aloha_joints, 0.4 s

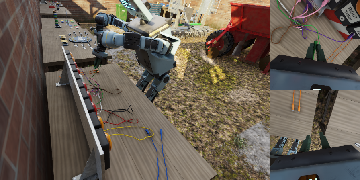R joints 134 74 -96 129 -81 93 -149, 385 -323 226, 8 2 -100, 42 -91 1, 32. L joints 130 17 -106 102 -99 77 -63, 524 44 173, 35 6 -94, 50 -86 13, 12. Torso joints 423. Base. Camera 787 1077 686, -43 -70 -57, -88 47 9
[2.277, 0.297, -1.858, 1.774, -1.722, 1.348, -1.095, 0.11, 2.343, 1.288, -1.677, 2.258, -1.410, 1.619, -2.602, 0.29, 0.423, 0.000, 0.000, 0.000]

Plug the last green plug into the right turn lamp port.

[2.251, 0.248, -1.949, 1.653, -1.925, 1.174, -1.507, 0.00, 2.342, 1.288, -1.678, 2.257, -1.411, 1.618, -2.603, 0.29, 0.424, 0.000, 0.000, 0.000]
